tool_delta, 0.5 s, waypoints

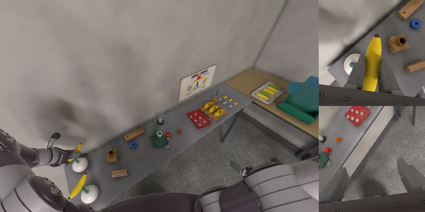R 396 671 263, -10 69 72, 95 28 -14, 94. L -445 684 336, 18 84 51, 95 -1 -31, 27. Base. Camera 885, 0 70 71, 100 0 0

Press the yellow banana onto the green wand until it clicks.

R500500500500500500500 L493458506500500499473 B500500500
